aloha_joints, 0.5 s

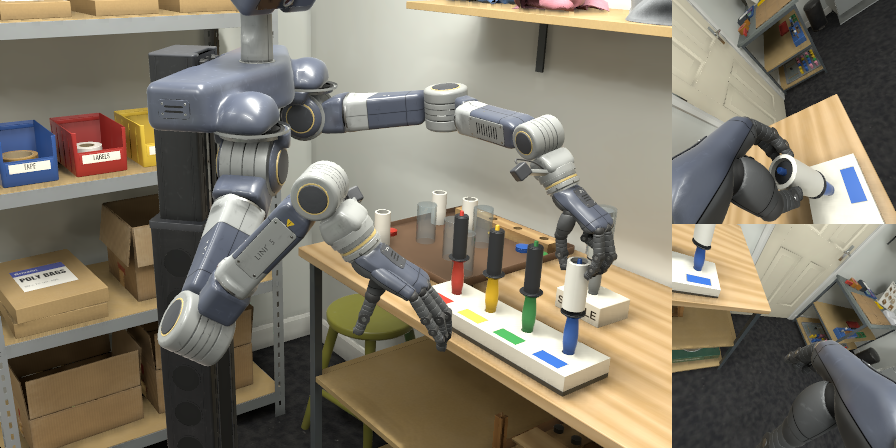R joints 92 53 -46 114 65 -102 -6, 363 -436 216, 0 0 -100, 100 0 0, 96, tips 15 -12 123, 21 106 124, 4 106 125, -13 107 122, -28 104 102. L joints -6 96 -94 45 85 -56 23, 639 -127 211, -2 -1 -100, -85 53 1, 32, tips 16 -22 124, 24 -69 126, 6 -69 125, -10 -43 56, -22 -42 51. Torso joints 586. Base. Camera 454 -1413 731, -18 92 -34, 98 19 1
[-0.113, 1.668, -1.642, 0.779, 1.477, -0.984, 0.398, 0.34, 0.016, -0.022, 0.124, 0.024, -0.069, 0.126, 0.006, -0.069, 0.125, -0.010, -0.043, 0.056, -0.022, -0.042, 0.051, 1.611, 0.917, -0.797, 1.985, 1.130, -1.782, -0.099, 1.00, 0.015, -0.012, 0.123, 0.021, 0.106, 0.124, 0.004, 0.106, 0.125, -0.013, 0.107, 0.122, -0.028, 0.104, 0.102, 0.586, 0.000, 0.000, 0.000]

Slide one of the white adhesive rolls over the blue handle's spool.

[-0.111, 1.655, -1.644, 0.781, 1.467, -0.973, 0.402, 0.18, 0.016, -0.033, 0.122, 0.023, -0.062, 0.123, 0.006, -0.065, 0.124, -0.011, -0.042, 0.056, -0.022, -0.042, 0.051, 1.611, 0.917, -0.797, 1.985, 1.130, -1.782, -0.098, 1.00, 0.015, -0.012, 0.123, 0.021, 0.106, 0.124, 0.004, 0.106, 0.125, -0.013, 0.107, 0.122, -0.028, 0.104, 0.102, 0.586, 0.000, 0.000, 0.000]
